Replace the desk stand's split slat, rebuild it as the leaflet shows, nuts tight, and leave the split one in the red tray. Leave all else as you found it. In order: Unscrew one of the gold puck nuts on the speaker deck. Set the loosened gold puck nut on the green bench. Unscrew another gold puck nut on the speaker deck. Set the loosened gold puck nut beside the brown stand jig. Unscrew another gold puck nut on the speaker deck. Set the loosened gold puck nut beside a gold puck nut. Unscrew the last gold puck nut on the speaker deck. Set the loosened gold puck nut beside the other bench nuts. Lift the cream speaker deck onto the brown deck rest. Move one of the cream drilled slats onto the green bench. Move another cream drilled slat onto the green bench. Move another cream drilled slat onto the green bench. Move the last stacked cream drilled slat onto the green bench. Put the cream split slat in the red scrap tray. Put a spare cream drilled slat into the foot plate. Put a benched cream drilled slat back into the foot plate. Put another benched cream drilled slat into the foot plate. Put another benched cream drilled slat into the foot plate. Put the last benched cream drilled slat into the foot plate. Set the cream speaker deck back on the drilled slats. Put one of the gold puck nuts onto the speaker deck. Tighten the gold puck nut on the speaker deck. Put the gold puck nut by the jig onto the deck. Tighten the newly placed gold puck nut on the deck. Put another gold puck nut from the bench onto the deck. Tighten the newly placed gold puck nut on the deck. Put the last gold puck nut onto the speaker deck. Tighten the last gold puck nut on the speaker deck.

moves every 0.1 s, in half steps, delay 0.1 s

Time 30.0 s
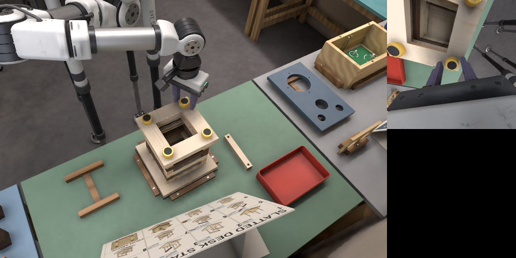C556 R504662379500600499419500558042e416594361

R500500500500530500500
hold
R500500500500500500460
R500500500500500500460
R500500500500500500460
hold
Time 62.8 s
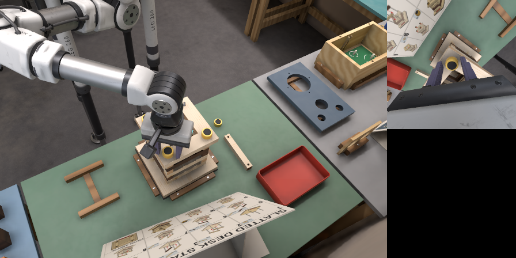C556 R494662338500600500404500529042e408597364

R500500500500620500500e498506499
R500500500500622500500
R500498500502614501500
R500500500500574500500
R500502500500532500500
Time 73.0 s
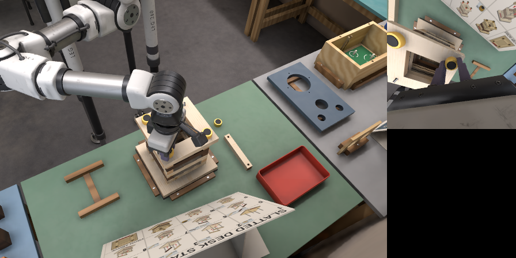C556 R494662338499600500486500401027e407614360

R501500498501380498500
R501500498500380500500
R501500498500380500500e499490502
R501500498500380500500
R501500498500378500500
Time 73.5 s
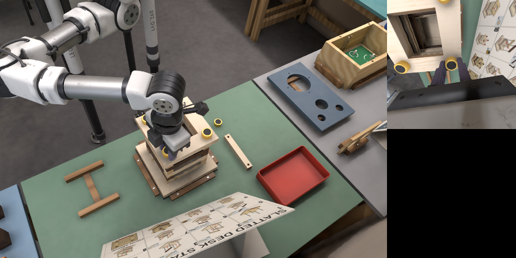C556 R494662338500600500571500429027e407617360

R501500498500378500500
R501500498500378500500
R501500498500380500500e498482503
R501500498500380500500
R501500498500380500500
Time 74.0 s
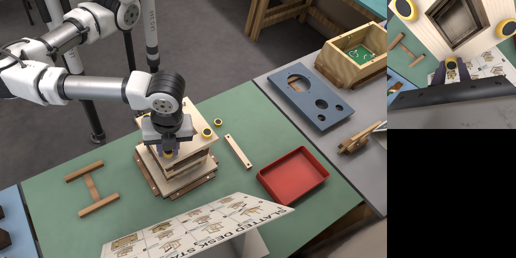C556 R494662338500600500597500526027e407617360

R501500498500386500515
R501500498500424500500
hold
hold
R500500500500508500500
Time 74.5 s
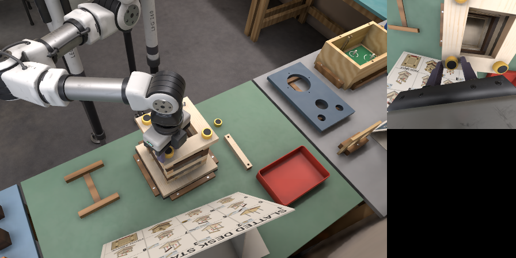C556 R494662338500600500562500579042e408618360

R500500500500546500500
R500500500500590500500
R500500500500616500500
R500500500500620500500
R500500500500620500500
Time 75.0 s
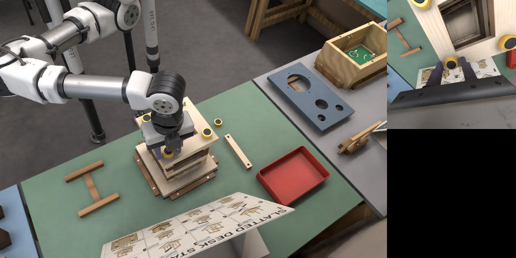C556 R494662338500600500596500529042e407616360

R500500500500620500500
R502500501501620498500
R500500500500620500500
R500500500500622500500
R499500502500622500500
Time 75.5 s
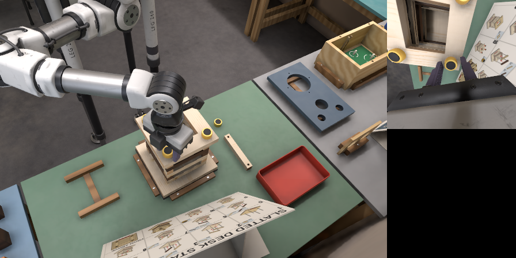C556 R494662338499600500574500433042e407610361

R499500502500620500500
R500500500500620500500
R500500500500620500500
R500500500500620500500
R500500500500620500500
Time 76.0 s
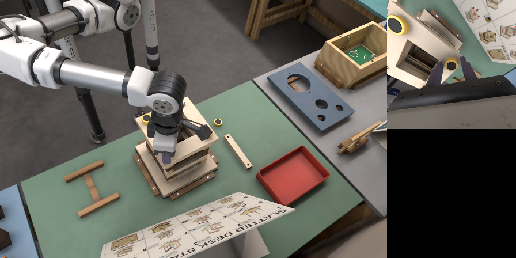C556 R494662338500600500480500402042e407602363

R500500500500622500500
R500498500500622500500e501490503
R500500500500620500500e500498500
R500500500500620500500e500498500
R500500500500620500500e500502500
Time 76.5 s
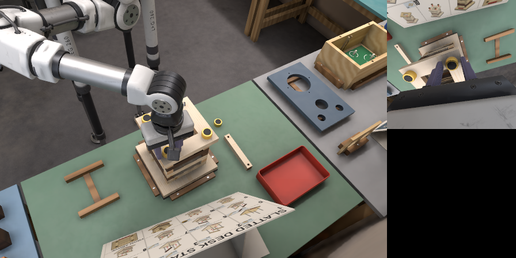C556 R494662338500600500402500478042e408596365

R500498500500620500500
R500500500500620500500e501504498
R500500500500622500500e501502498
R502502501500620500500
R500500500502620501500e504482505
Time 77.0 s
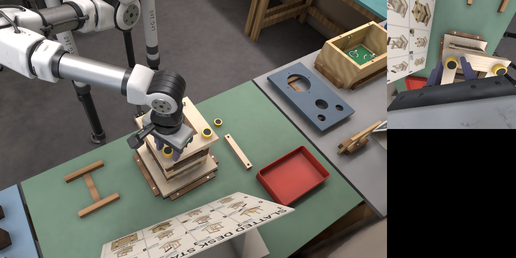C556 R494662338500600500424500565042e408597365

R500500500500612500500e501504498
R500500500500576500500
hold
hold
R500500500500500500460
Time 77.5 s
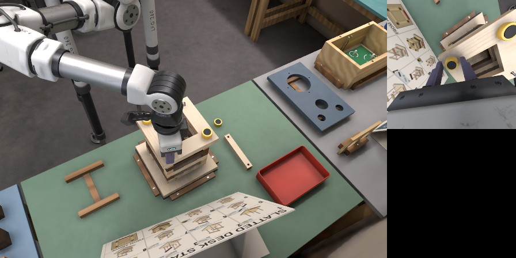C556 R494662338500600500479500598042e408596365

R500500500500500500460
R500500500500500500460
R500500500500500500467
hold
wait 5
R500500500500454500500
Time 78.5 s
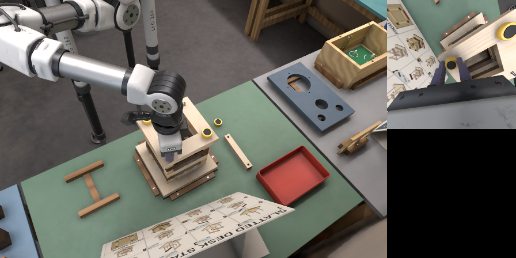C556 R494662338500600500479500598028e408596365

R501500498500406500500e496530491
R501500498500380500500
R501498498500380500500
R501498498500380500500
R501498498500380500500
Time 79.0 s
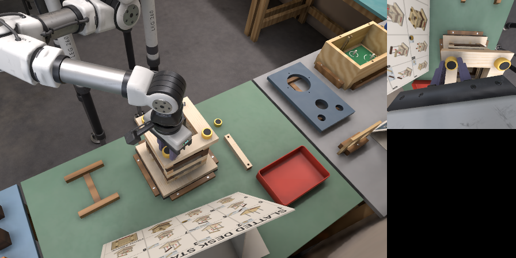C556 R494662338500600500415500552028e407603363

R501498498498380499500e498536492
R501498498498378499500
R501498498498378499500
R501498498500380500500
R502498497500380500500
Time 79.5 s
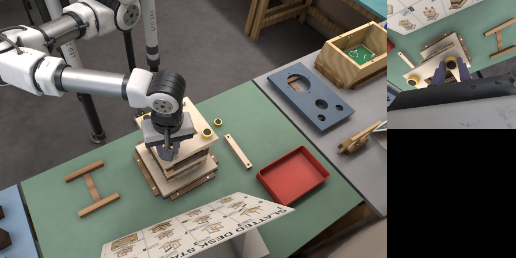C556 R494662338500600500412500453028e407610361

R502498497501378498500
R502498497499378497500
R501498498499380497500
R501498498498380499500
R501498498498380499500
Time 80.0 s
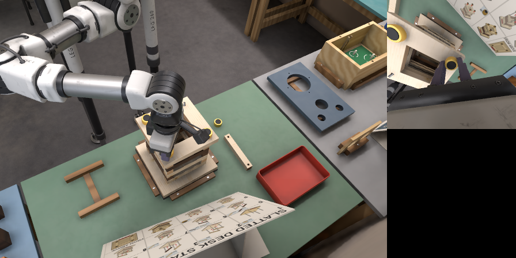C556 R494662338500600500486500401028e407615360

R503498499500378500500e500494500
R503498499500378500500
R503498499500380500500
R501500498500380500500
R501498498501380498500e500502500
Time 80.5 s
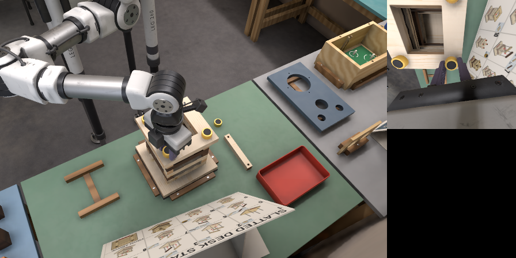C556 R494662338499600500578500438028e407616360

R500498500501378498500e497478505
R500496500498380499500
R500496500498380499500
R500498500500380500500
R500498500500386500500
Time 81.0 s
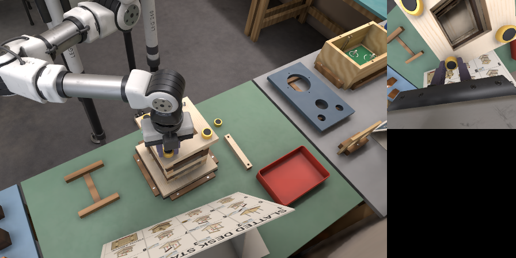C556 R494661338500600500589500545028e407617360

R500498500500424500500
hold
hold
hold
R500484500500506500500
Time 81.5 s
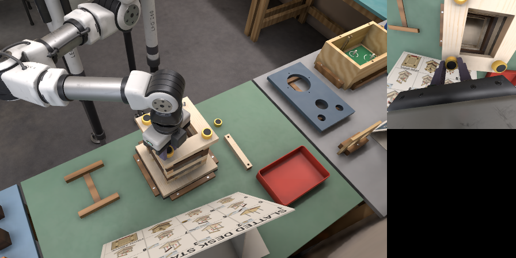C556 R494661338500600500562500579028e408619360

R498468499500518500500e498450508
R496456495499554502500e497428512
R490458489499590502500e495430516
R488474486500612500500e492450516
R485488482501616498500e491464515
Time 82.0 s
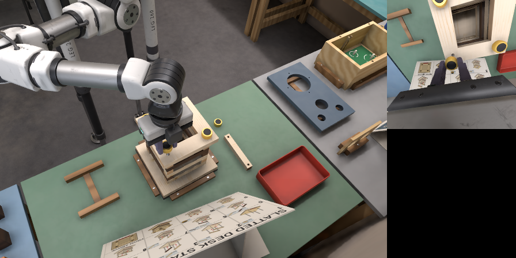C556 R493653336500600500589501545028e407608361

R488498486500616500500
R488500488500616500500
R491502488500616500500e495486509
R489504487500616500500e496490507
R489506487500616500500
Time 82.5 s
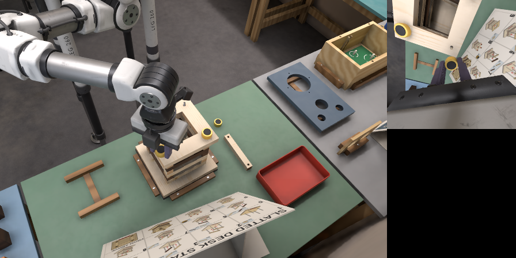C556 R490653333500600500586500449028e406600365

R487508487500616500500
R487508487500616500500
R486510484500618500500e497482510
R487512483500618500500e496490507
R485514482500616500500e494514499
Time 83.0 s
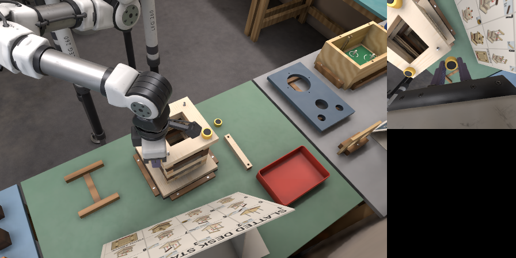C556 R486655329500600500493500400028e405595367

R485514482500616500500e494514499
R485516482500616500500e496502502
R484520483499616502500e500484507
R486522484499616502500e495506501
R488522486500618500500e494514499
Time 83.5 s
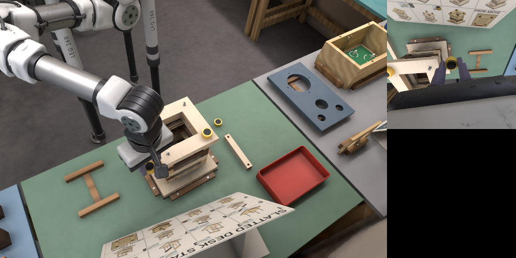C556 R483659325500600500417500444028e404596368

R488526486500618500500e496508500
R488528486500616500500
R489528487500616500500
R491530488500616500500e498512496
R490536489500612500500e494524494
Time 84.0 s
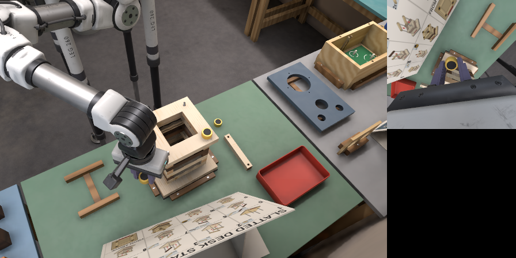C556 R480667321500600500413500549028e403597368

R488554488500592500500e496530491
R488574486500566500500
R489594487500534500500
R491610488
R494616491500502500500
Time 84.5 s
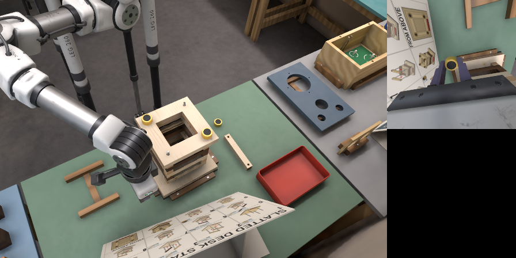C556 R477684318500600500446500584028e403604365

R498610496
R498590499
R500568500
R500548500
R500534500500500500514
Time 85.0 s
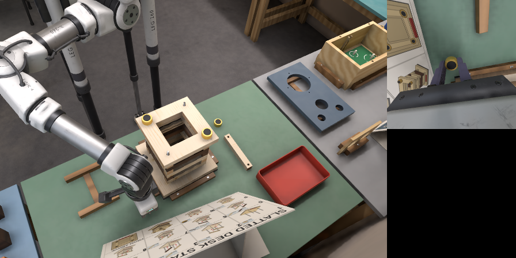C556 R477707317500600500447500585028e404616362

R500518500
hold
hold
hold
hold
R500484500
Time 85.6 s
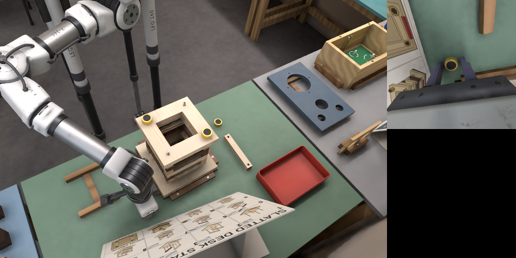C556 R477710317500600500447500585042e405619361

R500464500
R500434500500502500500
R500414500500504500500
R500396504500506500500
R501390510500508500500
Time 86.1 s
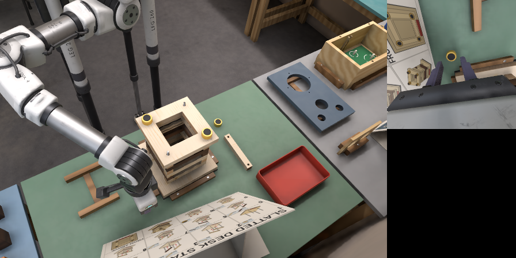C556 R477696317500600500448500586042e404612363

R500388519500510500500e487442525
R500390531500510500500e487442529
R500396547502508501500e483450532
R502404562502508501500e475476529
R503422579500508500500e471482532
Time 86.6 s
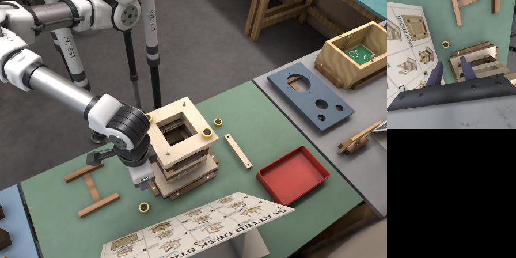C556 R477667327500600500456500590042e399597371

R503440591500508500500e468496530
R503456603502508501500e469502528
R504466608502508501500e472500527
R503474607502506501500
R504478598502506501500
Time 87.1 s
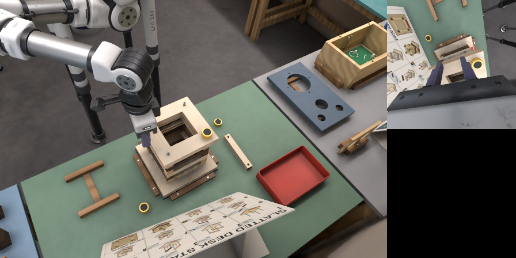C556 R478656349500600499461501592042e393596377

R503484577
R504490551501504498500
R502496527
hold
R501500503
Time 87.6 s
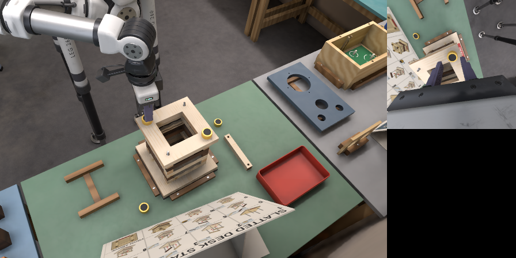C556 R478652363500600499464501593042e390591382

hold
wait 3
R500512500500502500500
R500526500502504501500
R500536500502504501500
R500536500500504500500
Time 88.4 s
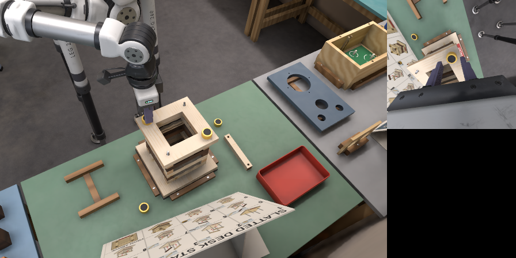C556 R478656363500600500466500594042e390592382

R500534500
R499530502
R500518500
hold
R500500500
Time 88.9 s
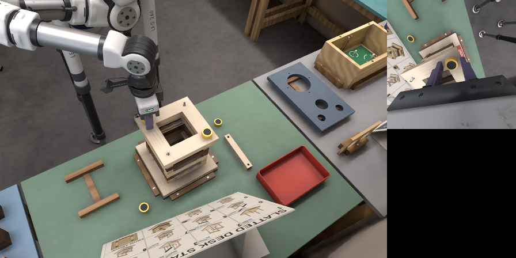C556 R478663363500600500467500594042e390594380

R500500500500500500460
R500500500500500500460
R500500500500500500460
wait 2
R500500500500500500471
hold
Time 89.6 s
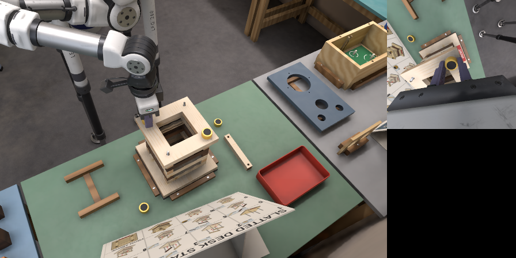C556 R478663363500600500467500594029e390594381

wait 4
R501500498500454500500e497526489
R501500498500408500500
R501500498500380500500
R501500498500378500500
R501500498500378500500
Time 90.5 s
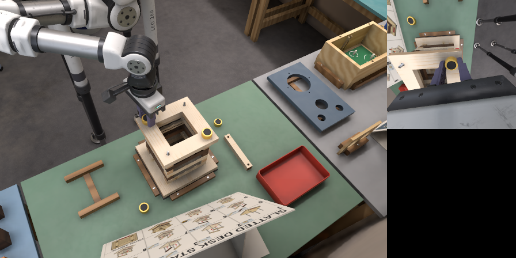C556 R478663363500600500426500568028e389600378

R501500498500378500500e498550485
R501500498500378500500
R501500498500378500500
R502500497500378500500
R502498497501378498500
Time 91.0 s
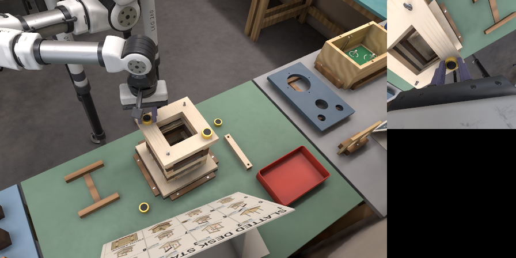C556 R478663364499600500404499471028e389611375

R502498497501378498500
R502498497501378498500e501506498
R501500498498378499500
R501500498498380499500e500504500
R501500498500380500500e499492502
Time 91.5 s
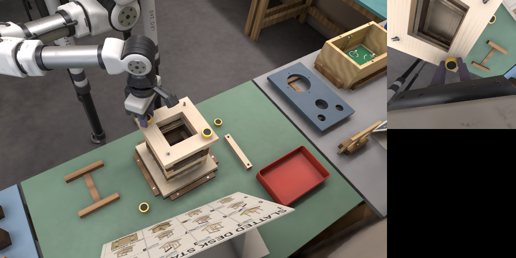C556 R478663363500600500487500401028e389617374

R501500498500378500500
R501500498500378500500e501506498
R501500498500378500500e500498500
R501500498500380500500
R501500498500380500500e504504498
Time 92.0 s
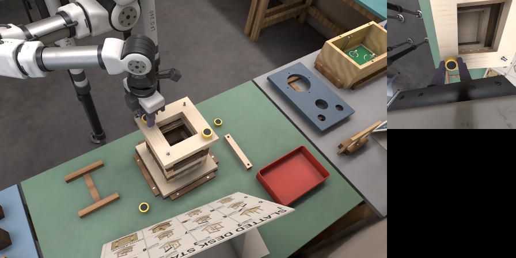C556 R478663363500600500579500439028e389617374

R501500498500380500500e499494502
R501500498500380500500e499492502
R501500498500380500500e504504498
R501500498500378500500e499492502
R501500498500378500500
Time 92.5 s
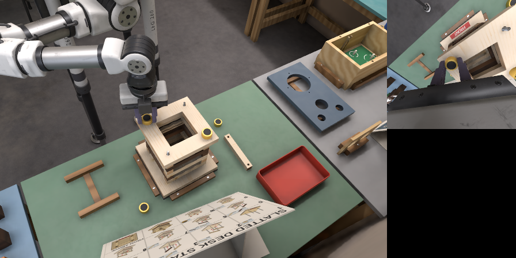C556 R478663363500600500596500527028e389617374

R501500498500386500514
R501500498500426500500
R501500498500468500500
hold
hold
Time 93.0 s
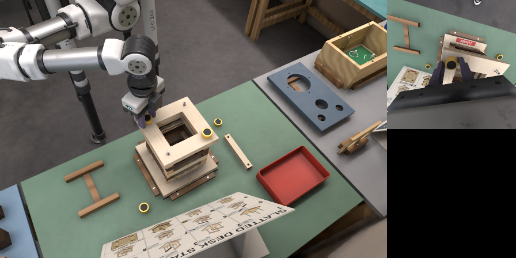C556 R478662363500600500552500586042e390619373

hold
R499500502500508500500
R499500502500546500500
R500500500500590500500
R500500500500616500500
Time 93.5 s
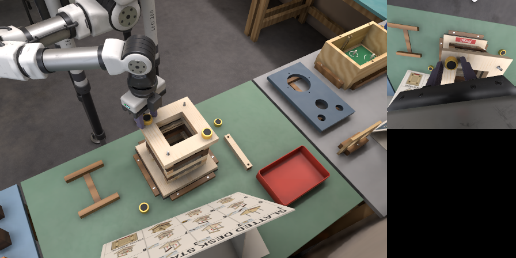C556 R478663363500600500567500574042e390619373

R500500500500620500500
R500500500500620500500
R500500500500620500500
R500500500500622500500e498452515
R500498500500622500500
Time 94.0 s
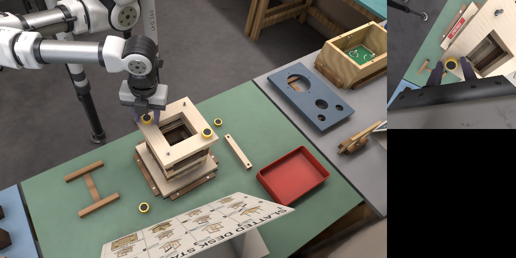C556 R478663363499600500598501480042e389609375

R500498500500620500500
R500500500498620499500
R500500500498620499500
R500500500500620500500e502476508
R500500500501620498500e500492504
